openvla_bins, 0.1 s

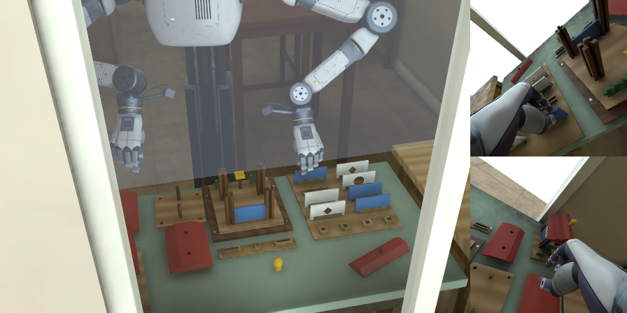R -253 24 1488, 4 82 58, -7 58 -81, 11, tips 15 28 125, 15 65 125, 6 43 74, -10 40 66, -21 39 59. L 199 40 1697, 4 82 58, -18 -56 81, 0, tips 18 -41 124, 17 -58 125, 6 -44 75, -10 -40 66, -21 -39 59. Base. Camera 1066, -4 -82 -57

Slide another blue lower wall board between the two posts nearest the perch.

128 128 128 128 128 128 29 128 128 128 128 128 128 128 128 128 128 128 128 128 128 128 128 128 128 128 128 128 0 128 128 128 128 128 128 128 128 128 128 128 128 128 128 128 128 128 128
